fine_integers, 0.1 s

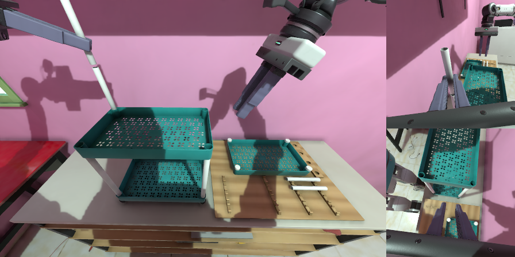R 452 -126 340, 1 39 -92, 100 -1 1, 24. L 519 258 480, 37 -83 -42, -91 -41 0, 13. Base. Head 0 40. Camera 155 0 519, 77 0 -64, 0 -100 0
45181,-12648,33954,-20166,-19925,-4185,2440,51898,25790,48015,18873,-12158,12048,1340,0,0,0,11,6909

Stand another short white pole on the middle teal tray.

44321,-17315,31033,-20861,-20578,-2940,2440,51930,25797,47980,18880,-12153,12045,25,-1,-2,-1,14,6910
